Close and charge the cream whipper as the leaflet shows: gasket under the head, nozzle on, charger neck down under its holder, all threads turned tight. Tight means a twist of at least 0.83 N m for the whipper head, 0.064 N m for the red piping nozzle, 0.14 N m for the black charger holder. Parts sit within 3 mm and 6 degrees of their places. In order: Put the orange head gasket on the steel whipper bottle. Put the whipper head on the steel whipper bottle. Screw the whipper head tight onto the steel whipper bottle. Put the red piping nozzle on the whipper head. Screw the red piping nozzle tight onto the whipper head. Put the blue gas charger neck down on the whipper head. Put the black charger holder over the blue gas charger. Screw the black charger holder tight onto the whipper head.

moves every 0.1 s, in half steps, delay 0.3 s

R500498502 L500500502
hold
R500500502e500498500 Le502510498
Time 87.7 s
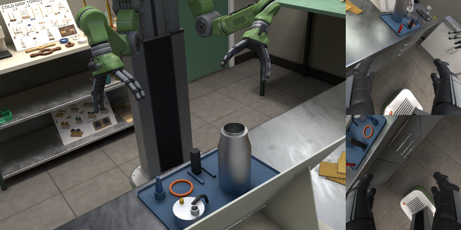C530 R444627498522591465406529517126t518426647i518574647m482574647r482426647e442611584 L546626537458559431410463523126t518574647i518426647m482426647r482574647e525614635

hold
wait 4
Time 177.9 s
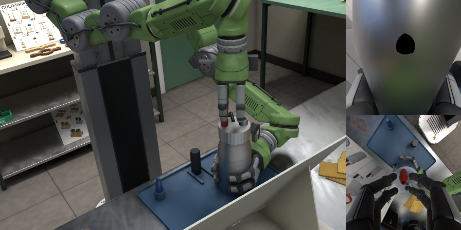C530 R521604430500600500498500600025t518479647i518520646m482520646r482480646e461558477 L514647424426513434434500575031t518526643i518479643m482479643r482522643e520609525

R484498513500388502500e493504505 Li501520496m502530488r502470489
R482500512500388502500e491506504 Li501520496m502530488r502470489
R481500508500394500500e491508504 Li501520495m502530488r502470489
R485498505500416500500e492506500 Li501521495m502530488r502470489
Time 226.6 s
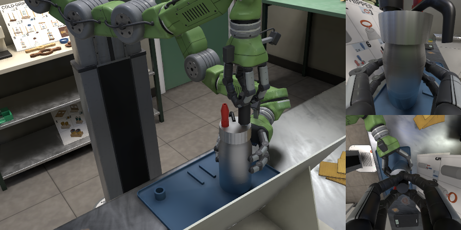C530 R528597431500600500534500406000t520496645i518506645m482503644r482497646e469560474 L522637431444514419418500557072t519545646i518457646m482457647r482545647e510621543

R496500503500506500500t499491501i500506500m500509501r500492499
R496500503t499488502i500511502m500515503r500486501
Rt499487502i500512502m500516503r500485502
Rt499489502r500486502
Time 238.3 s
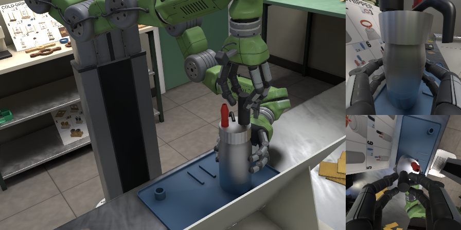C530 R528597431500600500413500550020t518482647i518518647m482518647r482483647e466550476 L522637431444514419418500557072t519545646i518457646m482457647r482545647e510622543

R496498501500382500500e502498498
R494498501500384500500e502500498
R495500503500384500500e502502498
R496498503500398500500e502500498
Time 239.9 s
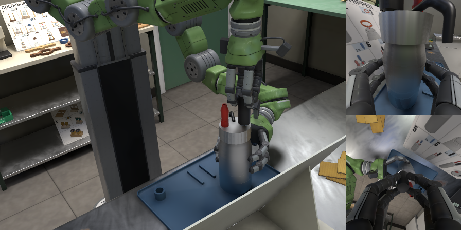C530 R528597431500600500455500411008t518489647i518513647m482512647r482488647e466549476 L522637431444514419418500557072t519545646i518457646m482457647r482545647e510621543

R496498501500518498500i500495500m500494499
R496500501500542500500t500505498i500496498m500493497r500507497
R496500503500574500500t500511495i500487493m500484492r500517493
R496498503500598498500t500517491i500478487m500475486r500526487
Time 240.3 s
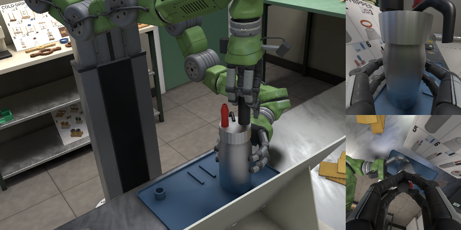C530 R528596431500600500451500413000t518493647i518508647m482509648r482489647e466549476 L522637431444514419418500557072t519545646i518457646m482457647r482545647e510621543

R496498503500612498500t500519489i500476486m500473484r500527485
R494498501500618500500
R496496503500618500500m500476486
R496496503500618500500
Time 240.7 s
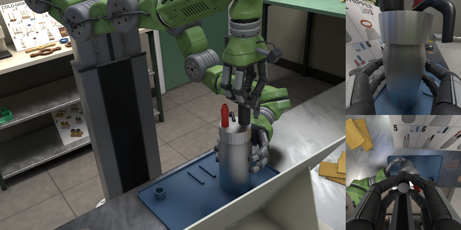C530 R528597431500600500409500458000t519496646i518507646m482505646r482495645e467554475 L522637431444514419418500557072t519545646i518457646m482456647r482545647e510621543

R496496503500618498500
R494496501500618498500t499517491e501502496 Le502500498
R494496501500618500500
R495496503500618500500e504494497
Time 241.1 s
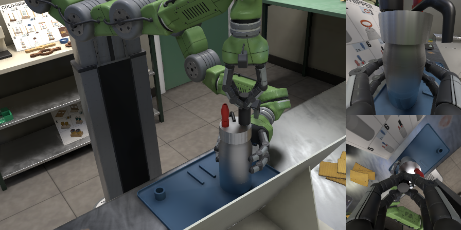C530 R528597431500600500408500540000t519496646i518507646m482505646r482495645e468558475 L522637431444514419418500557072t519545646i518457646m482457647r482545647e510621543

R496496503500616500500e504496497
R496496503500616498500e501494496
R496496501500618498500e499496496
R494496501500618498500
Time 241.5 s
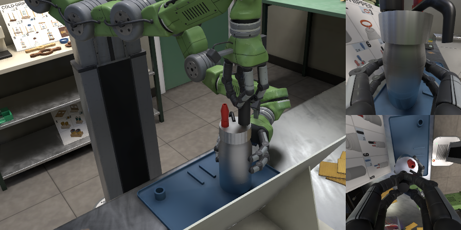C530 R528597431500600500468500595000t519496646i518507646m482505646r482495645e468557475 L522637431444514419418500557072t519545646i518457646m482456647r482545647e510621543

R495496503500618498500e502498498 Le502502498
R496496503500618498500
R496496503500618500500e501496496
R496496501502618500500e501496496
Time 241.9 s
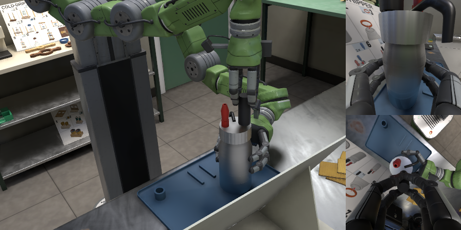C530 R528597431500600500549500587000t519496646i518507646m482505646r482495645e468558475 L522637431444514419418500557072t519545646i518457646m482456647r482545647e510621543

R494496501500618498500e500492498 Le502502498
R494496501500618498500
R495496503500618498500e502502498
R496496503500618498500e504498497
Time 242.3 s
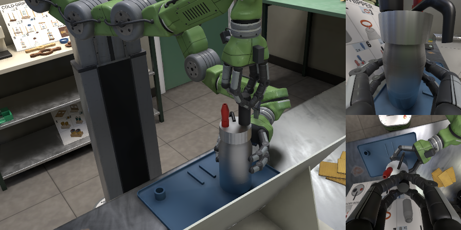C530 R528597431500600500597500522000t519496646i518507646m482505646r482495645e468557475 L522637431444514419418500557072t519545646i518457646m482457647r482545647e510621543

R496496503500618500500e502496498
R495496503500618500500e502500498
R494496501500618498500
R496496501500612498500
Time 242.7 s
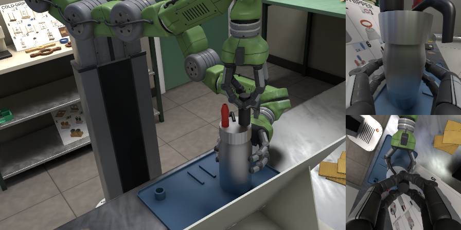C530 R528597431500600500582500443000t519496646i518507646m482505646r482495645e468558475 L522637431444514419418500557072t519545646i518457646m482456647r482545647e510621543

R496496503500588500500
R495496503500562500500m500476486r500523487
R495496503500532500500t499510494i500484492m500484491r500515492
R495496503500512500500t499497499i500499498m500500498r500500498
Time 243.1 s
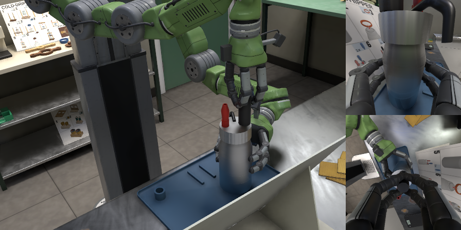C530 R528597431500600500520500402000t519496646i518507646m482505646r482495645e469560474 L522637431444514419418500557072t519545646i518457646m482456647r482545647e510622543

R495496503t499488501i500510501m500511501r500489501
Rt499488501i500511501m500512501r500488501
Rt499488500i500511501m500513501r500488501
Rt500494500i500505501m500506501r500491501
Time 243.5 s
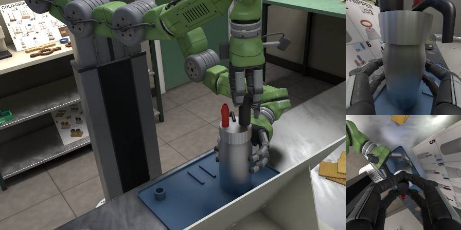C530 R528597431500600500505500400000t519492646i518508645m482507645r482492645e469560474 L522637431444514419418500557072t519545646i518457646m482456647r482545647e510622543

Rt500499500m500502500r500498500
R495500503500496500500m500499500r500501500
R495500503500480500500
R495498503500458500500t500501500r500502500
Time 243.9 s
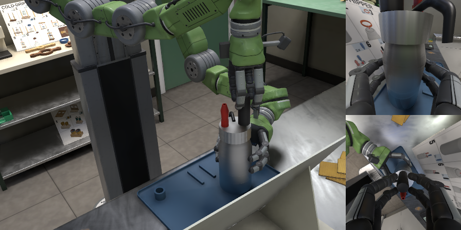C530 R528597431500600500506500400021t518481647i518518647m482519647r482480647e469560474 L522637431444514419418500557072t519545646i518457646m482457647r482545647e510622543

R494498501500428500500
R494498501500402500500
R494498501500388500500e495482503 Le504498497
R495498503500384500500
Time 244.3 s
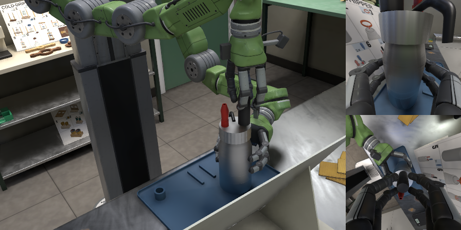C530 R528597431500600500534500406020t518482647i518518647m482518647r482482647e469559474 L522637431444514419418500557072t519545646i518457646m482457647r482545647e510622543

R495498503500382500500
R495498503500382500500
R494498501500382500500e495474503 Le502500498
R495498503500384500500
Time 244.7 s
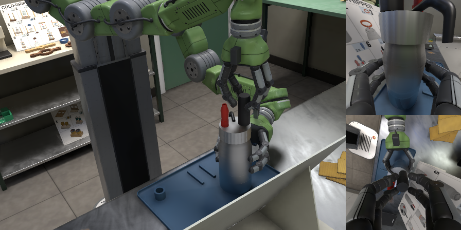C530 R528597431500600500595500470019t518483647i518518647m482518647r482482647e468556475 L522637431444514419418500557072t519545646i518457646m482457647r482545647e510622543

R496498503500384500500
R496498503500382500500
R496498501500382500500e498492498
R494498501500382500500e502502498 Le502494498
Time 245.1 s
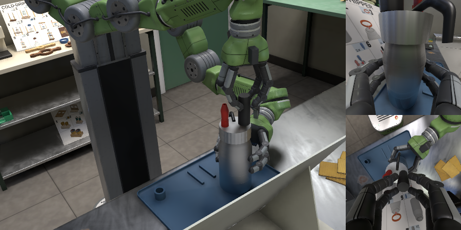C530 R528597431500600500591500541019t518483647i518518647m482518647r482482647e467551476 L522637431444514419418500557072t519545646i518457646m482457647r482545647e510622543

R494498501500384500500e504506497
R496498503500382500500
R496500503500382500500e500500498
R496496503500382500500e502502498 Le502496498
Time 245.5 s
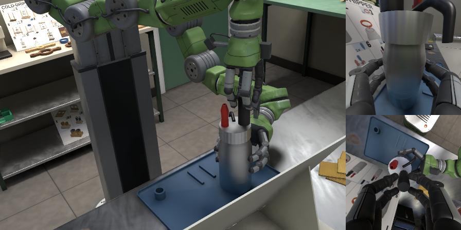C530 R528597431500600500531500595019t518483647i518518647m482518647r482482647e466550476 L522637431444514419418500557072t519545646i518457646m482457647r482546647e510621543

R494498501500382500500e504506497
R495498503500382500500
R495500503500382500500e498500498
R496498503500382498500e502504498 Le502496498
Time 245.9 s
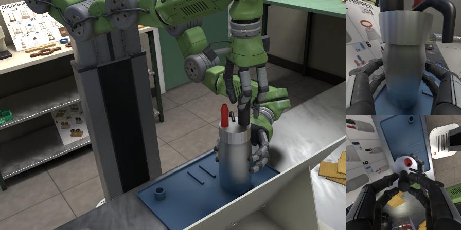C530 R528597431500600500450500587019t518483647i518518647m482518647r482482647e466550476 L522637431444514419418500557072t519545646i518457646m482457647r482546647e510621543

R496498501500382500500e504506497
R496498501498382500500
R496500503498384500500e500498500
R495498503500384500500e500500498
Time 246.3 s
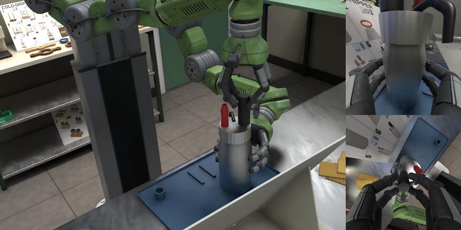C530 R528597431500600500402500521019t518483647i518518647m482518647r482482647e466550476 L522637431444514419418500557072t519545646i518457646m482457647r482545647e510621543

R494498501500384500500e501502496
R496496501500388500500
R496498503500410500500e502500498 Le500498498
R496498503500438500500
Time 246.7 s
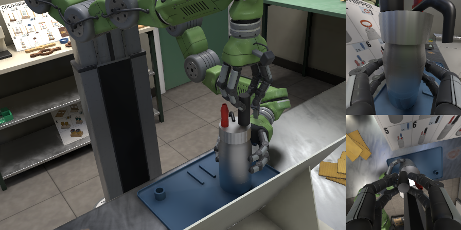C530 R528597431500600500418500442019t518483647i518518647m482518647r482482647e466550476 L522637431444514419418500557072t519545646i518457646m482457647r482546647e510622543

R495500503500468500500
hold
hold
hold
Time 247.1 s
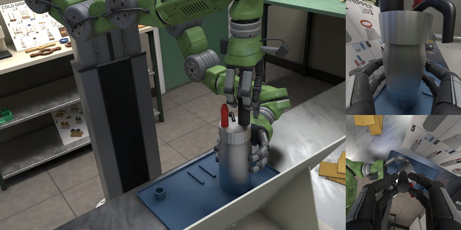C530 R528597431500600500454500411019t518483647i518518647m482518647r482482647e466550476 L522637431444514419418500557072t519545646i518457646m482457647r482546647e510622543

Rt500505500i500494500m500495500r500505500
hold
Rt500505500i500494500m500495500r500505500
Rt500505500i500494500m500495500r500505500
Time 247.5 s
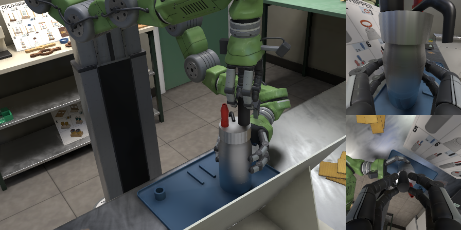C530 R528597431500600500455500411018t518484647i518517647m482517647r482483647e466550476 L522637431444514419418500557072t519545646i518457646m482457647r482546647e510622543

Rt500505500i500494500m500495500r500505500
Rt500505500i500494500m500494500r500505500
Rt500505500i500494500m500494500r500501500
R496500501t500501500i500497499m500497499r500503499
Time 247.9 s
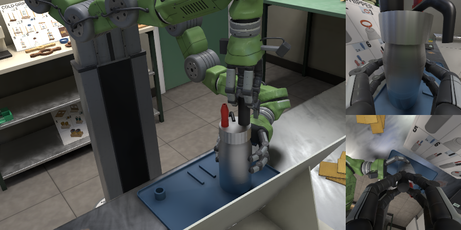C530 R528597431500600500455500411003t518491647i518510647m482511647r482489647e466550476 L522637431444514419418500557072t519545646i518457646m482457647r482545647e510622543

Rt500507496i500488494m500488494r500512494
Rt500513492i500479488m500479488r500522489
Rt500517490i500474484m500474485r500527485
hold
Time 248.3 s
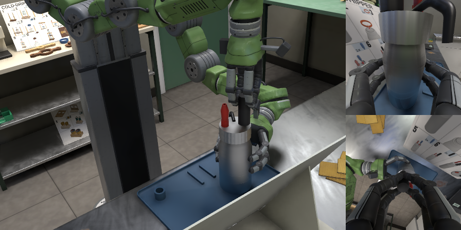C530 R528597431500600500455500411000t518493647i518506647m482509647r482490647e466549476 L522637431444514419418500557072t519545646i518457646m482457647r482545647e510622543

R496496503500510500500
R496496503500530500500t499513493i500479488m500481490r500520490
R496496503500560498500t499511495i500482491m500485492r500516492
R495496503500590498500
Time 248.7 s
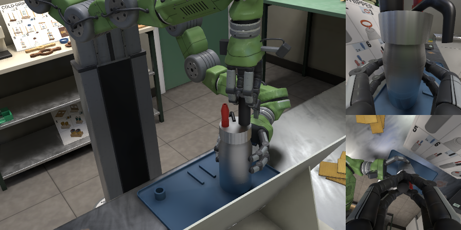C530 R528597431500600500453500412000t519495645i518505646m482505645r482494645e466550476 L522637431444514419418500557072t519545646i518457646m482457647r482545647e510622543

R494498501500612500500t500513494i500480489m500482491r500519491
R496498501502618500500t500515493i500477487m500480489r500521489
R496498503500620500500t500516491i500475485m500477487r500524487
R496498503500622500500t499516491i500474485
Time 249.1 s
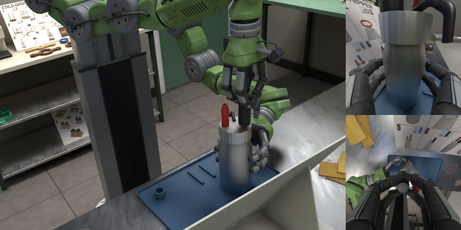C530 R528597431500600500412500452000t519494646i518505646m482505645r482494645e467553476 L522637431444514419418500557072t519545646i518457646m482456647r482545647e510622543

R495498503500622500500
R494498501500622498500e503506495
R494498501500622500500
R496498501500622500500e502494498 Le502496498
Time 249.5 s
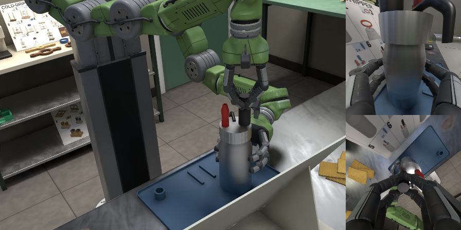C530 R528597431500600500406500535000t519495646i518505646m482505645r482494645e468557475 L522637431444514419418500557072t519545646i518457646m482457647r482545647e510622543

R496498503500622500500
R495498503500622498500e500496498 Le502502498
R494498501500622498500
R494498501500622500500e503498495
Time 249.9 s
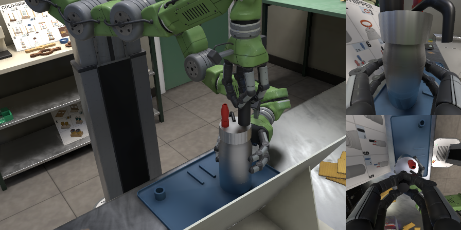C530 R528597431500600500466500594000t519495646i518505646m482505645r482494645e468558475 L522637431444514419418500557072t519545646i518457646m482456647r482545647e510621543

R496496501500620500500e503496495
R496498503500620498500e502496498 Li501529494m501529495r501472497
R496498503500622498500e499498496
R495498503500622498500
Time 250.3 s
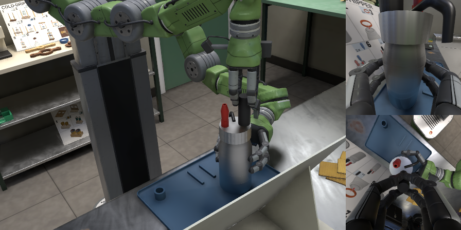C530 R528597431500600500549500587000t519495646i518505646m482505645r482494645e468558475 L522637431444514419418500557072t519545646i518457646m482457647r482545647e510621543

R494498501500622498500e501498496 Le502502498
R496496501500622498500
R496498501500622500500e501494496 Le502502498
R496498501500622500500
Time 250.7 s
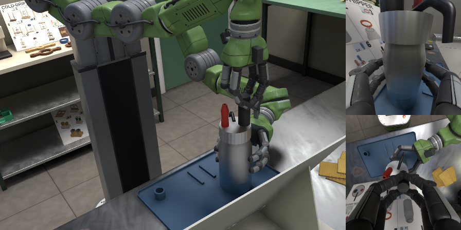C530 R528597431500600500598500520000t519495646i518505646m482505645r482494646e468558475 L522637431444514419418500557072t519545646i518457646m482457647r482545647e510621543

R495496503500622498500e500496498 Le502502498
R495498503500620498500
R495498503500604498500
R496496501500580500500
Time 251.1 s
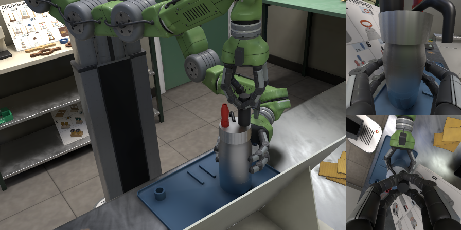C530 R528597431500600500579500439000t519495646i518505646m482505645r482494646e468558475 L522637431444514419418500557072t519545646i518457646m482457647r482546647e510622543

R496498501500548500500t500514492i500478487m500480488r500520488
R495498503500522500500t500504497i500491494m500492495r500508495
Rt499492500i500506499m500507500r500494500
Rt499488501i500512500m500512501r500489501
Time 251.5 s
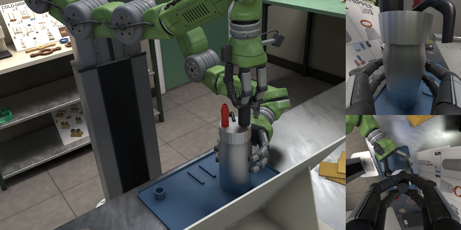C530 R528597431500600500532500405000t519495646i518505646m482505645r482494646e469560474 L522637431444514419418500557072t519545646i518457646m482457647r482545647e510622543

R496496503i500512501m500513501r500488501
Rt500491502i500511502m500510502r500489502
Rt500497501i500504501m500504501r500496501
Rt500499500i500501500
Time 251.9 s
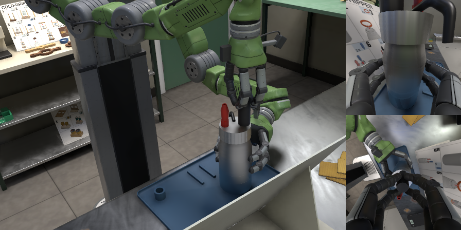C530 R528597431500600500529500404014t518484646i518514646m482514646r482485646e469560474 L522637431444514419418500557072t519545646i518457646m482457647r482546647e510622543

R494496501500498500500t500496500i500505500m500505500r500496500
R494488501500496500500t500493500i500508500m500507500r500493500
R495484503500476500500i500507500m500507500
R495484503500446500500e496476501 Le504498497
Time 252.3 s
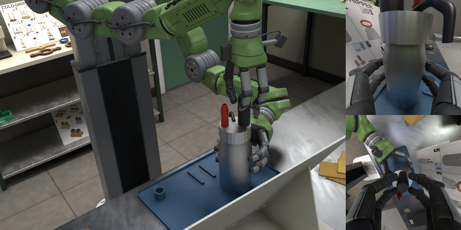C530 R528597431500600500530500405022t518481647i518519647m482519647r482480647e469559474 L522637431444514419418500557072t519545646i518457646m482457647r482546647e510622543

R495490503500416500500e495470503 Le505498497
R494492501500398500500e493472504 Le505498495
R495498503500386500500e495476503 Le503500495
R495498503500384500500 Le502494498
